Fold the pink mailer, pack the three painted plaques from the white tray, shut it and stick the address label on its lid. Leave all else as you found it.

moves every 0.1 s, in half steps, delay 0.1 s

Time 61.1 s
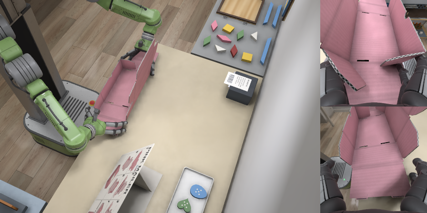C557 R454785417531561572592500460126t518407634i518592634m482593634r482406634e390705419 L485786489471567432408501540126t519596633i518415642m482430647r482568648e435711544

L493488508513490498500
L496484506518492495500t498503498m500509503r500499501
L498484501519494493500t497503497i500501501m500507502r500498501
Lt498505496i500502502
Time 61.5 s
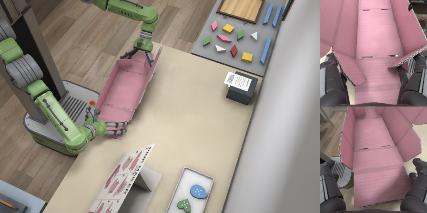C557 R454786416531561572592500460126t518407634i518592634m482593634r482406634e389707420 L485784490477576439406500535126t518596633i518415642m482438650r482568648e427712544

L496498500504500498500t500502498i500504502
Li500506503
Li500506503
Li500506503
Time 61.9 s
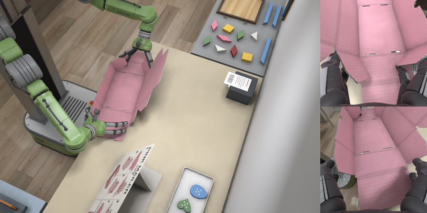C557 R454785416531561572592500460126t518407634i518592634m482593634r482406634e389707420 L485784490478577440406500535126t518598631i518419644m482438650r482567649e427712544

Li500506503
R496496504 L497498504i500506503
R496496506e496506506 L498498505i500505502
Re498506505
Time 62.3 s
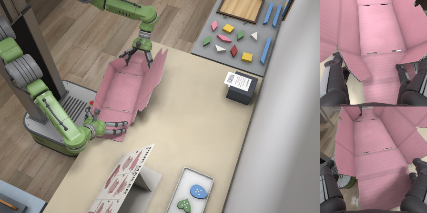C557 R454785417531561572592500460126t518407634i518592634m482593634r482406634e389707420 L485784490478577440406500535126t518598631i518425647m482438650r482567649e427712544

hold
L498498501
hold
hold
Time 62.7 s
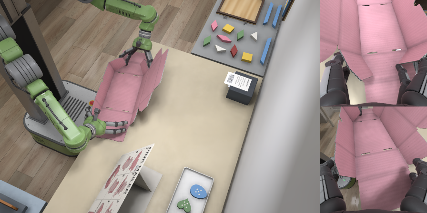C557 R454785417531561572592500460126t518407634i518592634m482593634r482406634e389708421 L485784490478577440406500535126t518598631i518428648m482438650r482567649e427712544

hold
R496496504 L497498504
R494496505 L496498506
hold
hold
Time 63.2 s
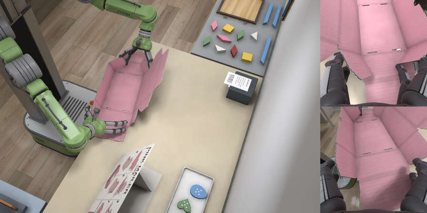C557 R453785417531561572592500460126t518407634i518592634m482593634r482406634e388708422 L485784491478577440406500535126t518598631i518428648m482438650r482567649e426712544

hold
Lm500497498r500502498
Lr500491501
R498498501 Lm500498498r500490502
Lm500501499r500488502
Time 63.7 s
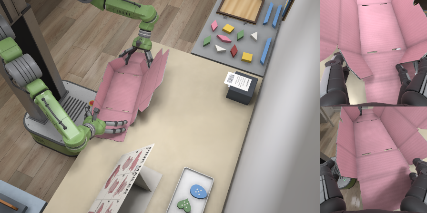C557 R453785417531561572592500460126t518407634i518592634m482593634r482406634e388708422 L485784491478577440406500535126t518598631i518428648m482437649r482566648e426712544

Lm500503499r500491501
Lm500504499r500493500
Lm500504500r500494500
Lm500505499r500495499
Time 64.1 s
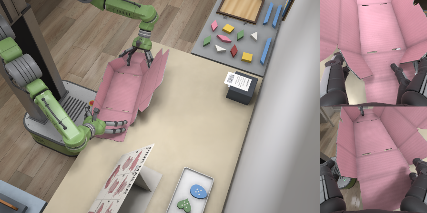C557 R453785417531561572592500460126t518407634i518592634m482593634r482406634e388708422 L485784491478577440406500535126t518598631i518428648m482439647r482553650e426712544

Lm500506499r500495499
Lr500495499
Lm500503500r500495499
Lr500495498
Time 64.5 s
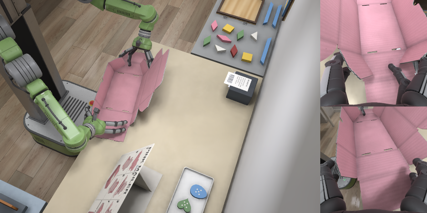C557 R453785417531561572592500460126t518407634i518592634m482593634r482406634e388708422 L485784491478577440406500535126t518598631i518428648m482446646r482546649e426712544

R497498499498500501500t500503502i500497503m500498501r500502501 L496498506r500495498
R495490485495500503500t500508506i500491506m500492505r500508505 L494490537499500498500r500495498
R491480469491500504500t500512509i500488509m500489508r500511508 L486480570498502496500
R486478462485500505500t500511507i500487508m500488508r500511507 L466478580497504490500
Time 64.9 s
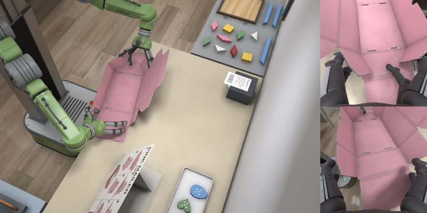C557 R453784416531563571592500460126t518410636i518590637m482591636r482409636e388707421 L484783494478577440406501535126t518598631i518428648m482447647r482540647e425712546

R481480462483500506500t500511507i500488507m500488508r500513508 L447484573497506486500r500499500
R475486463485500505500t500509505i500487505m500487506r500513506 L432496557499506485500
R476492465487500506500t500507503i500489503m500487504r500511504 L428504539499506485500
R486496480493500504500t500507501i500490501m500488502r500510502 L454506519
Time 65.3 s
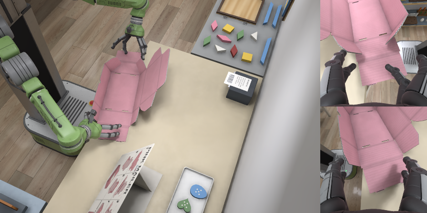C557 R449781407528572564592500460126t518425646i518574646m482577645r482423645e385706421 L474780509484578439408510537126t518598631i518428648m482447647r482538646e409713551

R496498493t500505500i500488500m500489500r500511501 L485502505499504498500
Rt500505500i500489500m500489500r500512500
Rt500507500i500496500m500490500r500511500
Rt500509500i500496500m500496500r500504500
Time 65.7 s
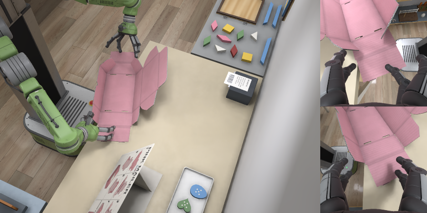C557 R447781404527574562592500460111t518432647i518560647m482561647r482438647e385705421 L469781512486578439409514540126t518598631i518428648m482447647r482538647e403714551

Rt500509500i500497500m500497500r500504500
R496496502t500502500i500496500m500496500r500504500 L495498503
R496496502t500507501i500482500m500481500r500520500
Rt500501500i500499500m500500499r500501500 L499500503
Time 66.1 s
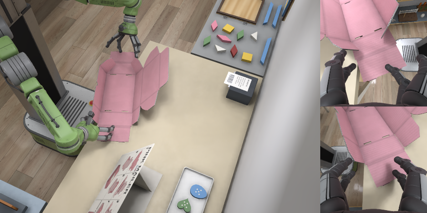C557 R447781404527574562592500460097t518442647i518556647m482555647r482445647e385705421 L468781512485578439409514540126t518598631i518428648m482447647r482538647e402714551

Rt500506500i500494500m500495500r500505500
Rt500500499i500508500m500509500r500491500
R499498503i500506499m500506500r500494499
Lt501496504i500492496m500497500r500511500
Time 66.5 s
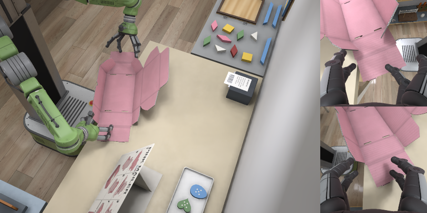C557 R447781404527574562592500460089t518446647i518551647m482551647r482449647e385705421 L469781512485578439409514540126t518598631i518428648m482447647r482538647e402714551

Lt501500500i500486493r500515500
Rr500499500 Li500485493r500514500
Lt500502499i500486492r500510500
Lt500501499i500487491
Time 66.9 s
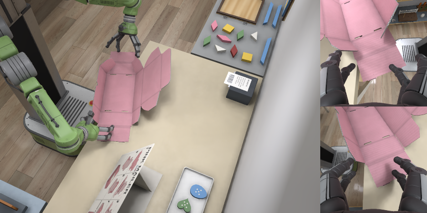C557 R447780404527574562592500460094t518445647i518555646m482555647r482445646e385705421 L468781512485578439409514540126t519597632i518416642m482445647r482550647e402714551

hold
Li500490492
Li500491493
hold
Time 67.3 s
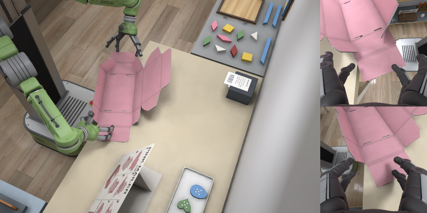C557 R447780404527574562592500460094t518445647i518555646m482555647r482445647e385705421 L469781512485578439409514540126t519598631i518401632m482445647r482555647e402714551

hold
hold
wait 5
L500500500
hold
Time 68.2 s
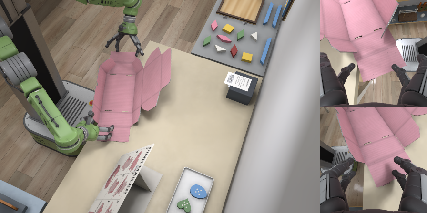C557 R447780404527574562592500460094t518445647i518555646m482555647r482445647e385705421 L469781512485578439409514540126t519598631i518396628m482445647r482555647e403714551

hold
hold
R492490484 L496490522
R483484466 L487484540498502501500
R479480459 L462484522493514504500
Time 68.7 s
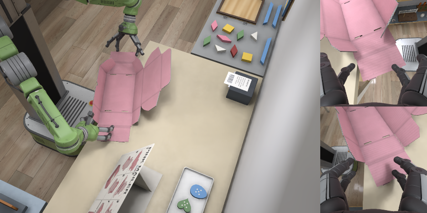C557 R447780403527574562592500460094t518445647i518555646m482555647r482445647e385705420 L469780514485578439409514540126t519598631i518396628m482445647r482555647e402714552

R481480462 L436490489488526508500
R485484470 L431504465488530508500
R489488479 L438520457487526506500
L463532471491516504500
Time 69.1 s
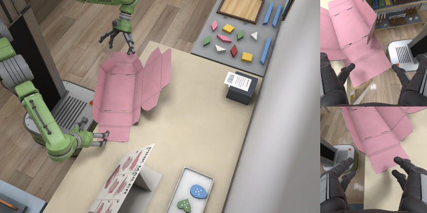C557 R443776394527574562592500460094t518445647i518555646m482555647r482445647e385701414 L455779512471572437417514554126t519598631i518396628m482444647r482556647e399713551

R497498499 L491536491
L510526502
L520512504
L525502505500498500500
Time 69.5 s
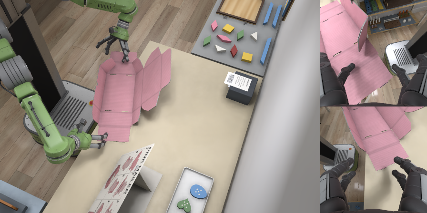C557 R442776393527574562592500460094t518445647i518555646m482555647r482445647e385700413 L453785509467570437419514558126t519598631i518396628m482444647r482556647e401715551

L530500510500496500500
L539498514500492500500
L545498518500490500500
L548498516502492499500
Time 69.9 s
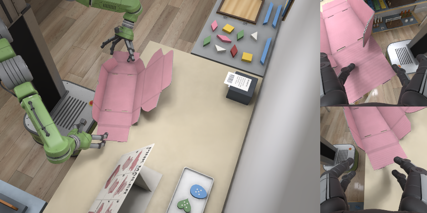C557 R442776393527574562592500460094t518445647i518555646m482555647r482445647e385700414 L460786511469570435418514555126t519598631i518396628m482444647r482556647e408715552

L547500514502492499500
R499498503 L547500512499490498500
L542498512499492498500
L537498511502494499500
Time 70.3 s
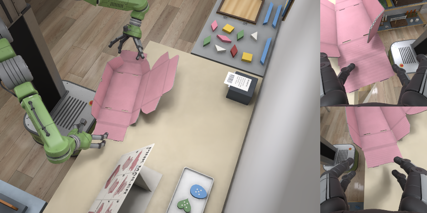C557 R442776393527574561592500460094t518445647i518555646m482555647r482445647e385701414 L471786513473569433414514549126t519598631i518396628m482444647r482556647e416715553

L530498507502494499500
L516498505
hold
L498500501
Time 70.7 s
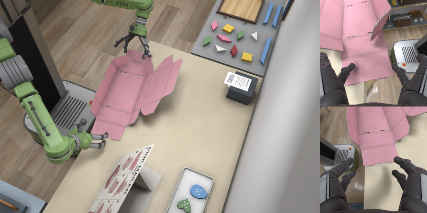C557 R442776393527574561592500460094t518445647i518555646m482555647r482445647e385701414 L478785515475570433412514546126t519598631i518396628m482444647r482556647e421714553

hold
hold
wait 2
R500498500
hold
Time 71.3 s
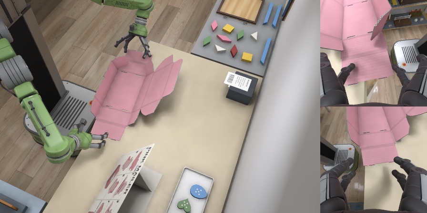C557 R442776393527574562592500460094t518445647i518555646m482555647r482445647e385700413 L478786515476570433412514546126t519598631i518396628m482444647r482556647e421714553

hold
R499498503
hold
R500498504 L505498502500498500500
R501500506 L518498504500496500500
R504500512 L529500508500494500500
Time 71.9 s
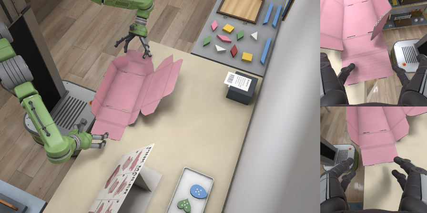C557 R443776393527574562592500460094t518445647i518555646m482555647r482445647e385700414 L479786515476570433412514546126t519598631i518396628m482444647r482556647e422714553

R506502521 L535498507500494500500
R509504531 L535498507500494500500
R513504538 L532498506499494498500
R516504541e501516529 L525498505501494497500
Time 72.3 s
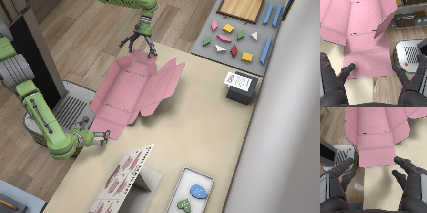C557 R444776397527574561592500460094t518445647i518555646m482555647r482445647e385702417 L486786516478570432410513542126t519598631i518396628m482444647r482556647e428713554

R517504543e501516529 L517498503502496499500
R514504542e502512526 L510498502
R512504537e500508522
R511504530e502508517 L496496502
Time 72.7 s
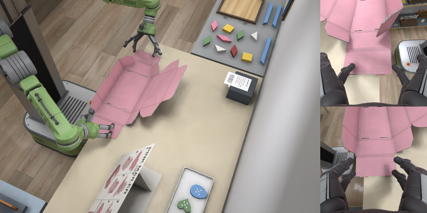C557 R448778406527574561592500460094t518445647i518555646m482555647r482445647e384705423 L491786517481570431409514539126t519598631i518396628m482444647r482556647e431712555

R509502522 L492486502
R504508516500500500500 L490476503
R499520507 L493468504
R498522501 L495474503
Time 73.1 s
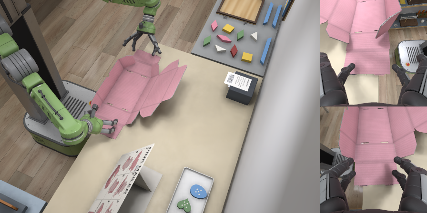C557 R451779411527574561592500460094t518445647i518555646m482555647r482445647e384706426 L490783517481570431409514539126t519598631i518396628m482444647r482556647e429712555

L497486499
hold
R498498501
hold
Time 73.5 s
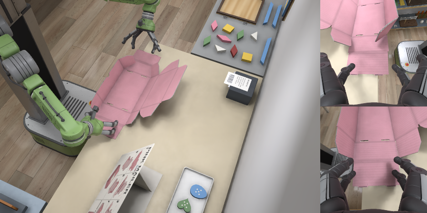C557 R451782411527574562592500460094t518445647i518555646m482555647r482445647e385707425 L489779517481570431409514539126t519598631i518396628m482444647r482556647e428711555

R501506502 L510502497504500507500t500487509i500516511m500470493r500530493
R508518503501498502500 L529508487513500518500t500493505i500510506m500464489r500535489
R510524502 L539512476518504518500t500501498i500503501m500464485r500536485
R505522502500498500500 L535512467515510508500t500511491i500491493m500476486r500524486
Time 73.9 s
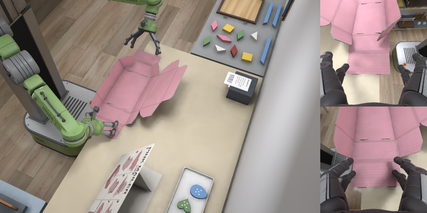C557 R451784411526574562592501461094t518445647i518555646m482555647r482445647e387707424 L492781516476572434408506540126t519590637i518407636m482422643r482579643e435708554

R496522502 L520510468511510499500t500509492
R491524505m500505500 L506508477507506496500
R491526504m500507500 L502506486i500498498
R491526504m500507500r500503501 L502502490501502497500
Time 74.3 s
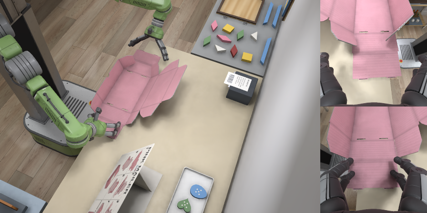C557 R453785411526574561592499461094t518445647i518555646m482550646r482443646e388707423 L497783510470576442411500546126t519600628i518399629m482398629r482602629e445705549

Rm500508500
Rm500509500 L500502496
Rm500510500
Rm500511500r500504502
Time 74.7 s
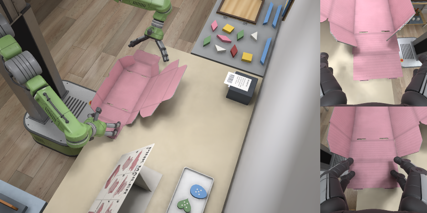C557 R453785411526575561592500461094t518445647i518555646m482551646r482443646e389707423 L497784510470576443412501547126t519601627i518398629m482398629r482602629e445705549

Rm500512500
Rr500504502 L503500492
Rm500513500r500504502 L504500489
Rm500513500 L503500492
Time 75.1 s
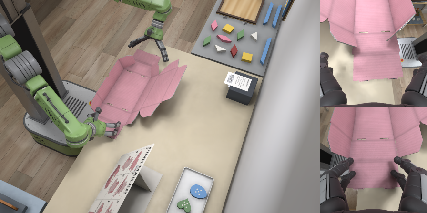C557 R453785411526575561592500461094t518445647i518555646m482551647r482444646e389707423 L497784509470576443412501547126t519601627i518398629m482398629r482602629e445705549

Rm500514500
Rm500515499
Rm500516498r500504501
L499506485497500504500
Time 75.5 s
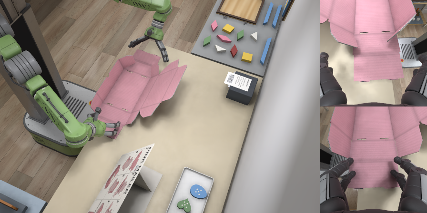C557 R453785411526575561592500461094t518445647i518555646m482551647r482445647e388707423 L497784509470576443412501547126t519601627i518398629m482398629r482602629e446705548

Rm500517498 L491516460490500507500
Rm500517497 L486520440486500507500
Rm500518497 L479516432489498505500
L477508431
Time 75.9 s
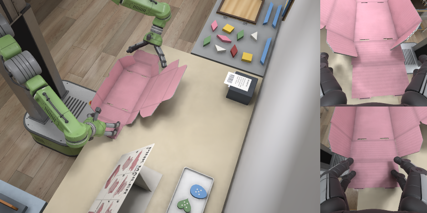C557 R453785411526575561592500461094t518445647i518555646m482555647r482445647e388707423 L493787498467570437411500546126t519601627i518398629m482398629r482602629e448706545

Rm500516497 L477502437
Rm500513498 L482500451500500500500
L485502465
Rm500510499 L487500479
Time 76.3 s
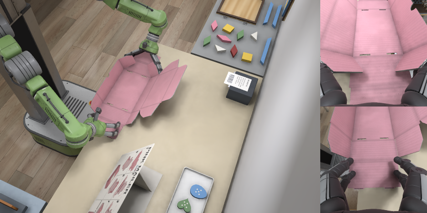C557 R453785411526575561592500461094t518445647i518555646m482559646r482445646e389707422 L489787489467570436411500546126t519601627i518398629m482398629r482602629e444707542

L483498493i500499499
Rm500509499 L479498502
Rm500509499 L476498505i500499499
Rm500508499 L480496501500498500500
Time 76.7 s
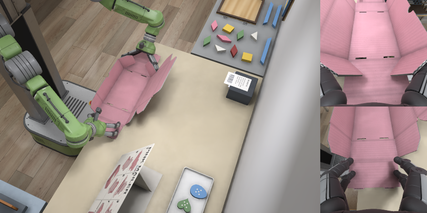C557 R453785411526575561592500461094t518445647i518555646m482558646r482445646e389707423 L486786488467569436411500546126t519601627i518398629m482398629r482602629e439709542

Rm500507500 L488498495502490499500
L496498491505488497500i500499499
Rm500506500r500505501 L502492490510492497500
Rm500505500 L507488492513496495500i500498499e482502496
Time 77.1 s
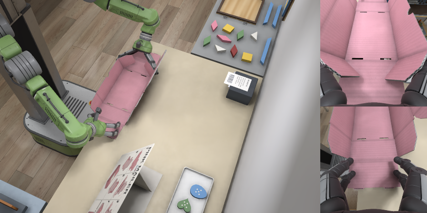C557 R453785411526575561592500461094t518445647i518555646m482558646r482445646e389707423 L483785488472571436408500540126t519601627i518398629m482398629r482602629e432711543

L508488494513498495500
Rm500504500r500505502 L506492495511500495500
Rm500503500 L504496496
Li500501501
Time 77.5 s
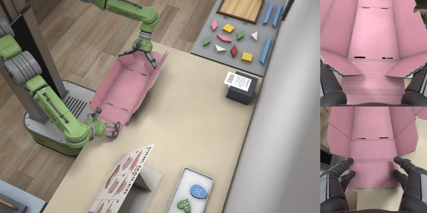C557 R453785411526575561592500461094t518445647i518555646m482558647r482444647e389707423 L485783488476577441408500538126t519601627i518396627m482398629r482602629e429711542

Rm500503500 Li500502501
Rm500502500r500506501
hold
Rm500501500r500507501 Li500501500
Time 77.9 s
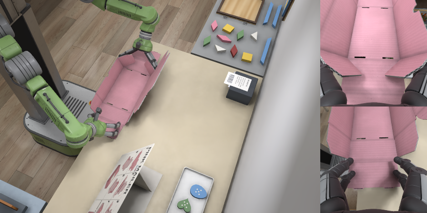C557 R453785411526575561592500461094t518445647i518555646m482558646r482444646e389707423 L485783488476577441408500538126t519601627i518398629m482398629r482602629e429711542

L501502497
Rm500500501 Li500499499
Rr500508502
Rm500499501 Li500497497
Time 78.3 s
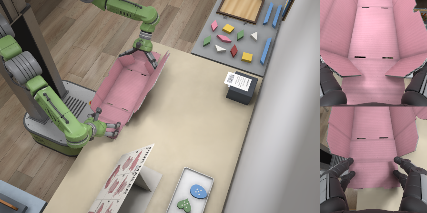C557 R453785411526575561592500461094t518445647i518555646m482557646r482444646e389707423 L485783488476577441408500539126t519601627i518400630m482398629r482602629e429711542

hold
Rm500498501 L498502496503500501500i500497497
Rr500509502 L498500496512500496500i500495496
L501498497521500492500
Rm500497501 L502496499524500490500i500495496
Rr500510501 L502496499524500490500
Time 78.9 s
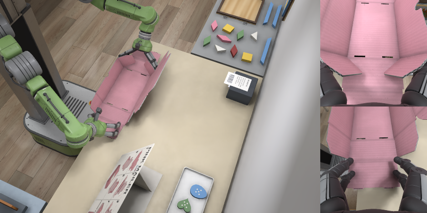C557 R453785411526575561592500461094t518445647i518555646m482557646r482443647e389707422 L485783489478582448408500538126t519601627i518398629m482398629r482602629e428710541

L501498497516500492500i500497497
Rm500496501r500511501
Rm500495502
hold
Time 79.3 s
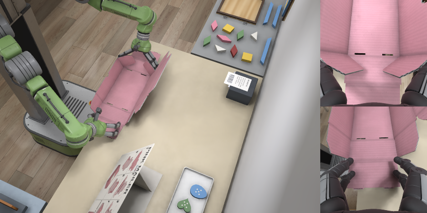C557 R453785411526575561592500461094t518445647i518555646m482557646r482444646e389707423 L485783489483589457408500538126t519601627i518398628m482398629r482602629e425710540

Rm500494502 Lt499500500i500499500m500504504r500496504
Rr500512502 Lm500511509r500487510
Rm500493502 Li500501501m500513510
Lm500513509r500487509
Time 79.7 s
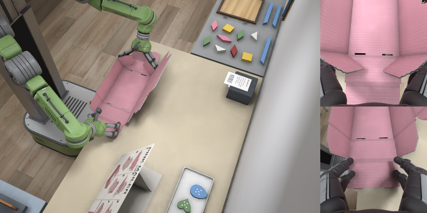C557 R453785411526575561592500461094t518445647i518555646m482557646r482443646e388707423 L485783489483589457408500538126t518601627i518395627m482404634r482595635e425710540

Rr500513502 Lm500514508r500488507
Rm500493501 Lm500511506r500490506
Rm500492501 Lm500509505r500492504
Rr500514502 L502500495502500499500m500507503r500495502
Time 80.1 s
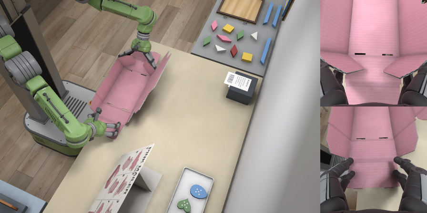C557 R453785411526575561592500461094t518445647i518555646m482557647r482443646e389707423 L485783489483589457408500538126t518601627i518397628m482420644r482581644e425710540

hold
Rm500491501r500515502 Lr500497501
Lm500503500r500496501
Rr500516502 L499502498m500503500r500496501
Lm500504501r500496501
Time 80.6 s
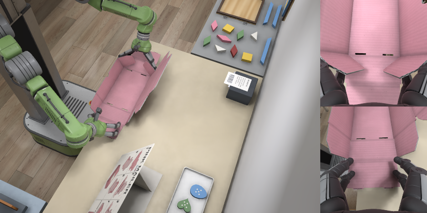C557 R453785411526575561592500461094t518445647i518555646m482557646r482443646e389707422 L485783489483589457407500538126t518601627i518397628m482426646r482575646e425710540

Rm500490502 Lm500505501r500496501
Rr500517502 L500500496m500505501r500496501
Rm500489502r500517501 L499500494m500505500r500496500
L498502492498502501500m500505500r500496500
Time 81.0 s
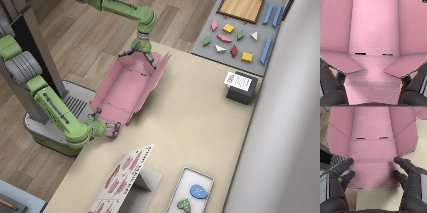C557 R453785411526575561592500461094t518445647i518555646m482557646r482443646e389707422 L485783489483589457407500538126t518601627i518397628m482431647r482571647e425710540

Rm500488502r500518501 L497502490m500505500r500496500
Lm500506500r500495500
Rm500487502 L500502496500500500500m500506500r500494501
Lm500506500r500492501
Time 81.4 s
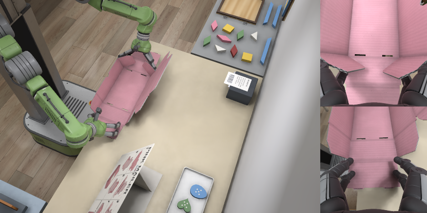C557 R453785411526575561592500461094t518445647i518555646m482557646r482444646e389707423 L485783489482588456408500538126t518601627i518397628m482439647r482566647e426710540

Rm500486502 Lm500506500r500492501
Rr500519502 Lm500506500
Lr500494500
Rm500485501r500519501 Lm500502500r500495500
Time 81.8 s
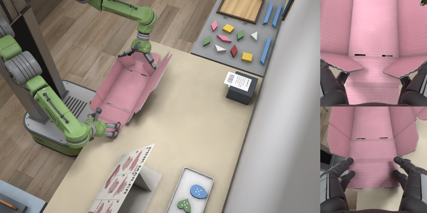C557 R453785411526575561592500461094t518445647i518555646m482557646r482443646e389707423 L485783489482588456408500538126t518601627i518397628m482446647r482559647e426710540

Rr500520501 Lr500495499
Lr500495499
Rm500484502r500521501 Lr500496499
Lm500499500
Lr500501500
Rm500483502r500522501 Lm500499499r500502500
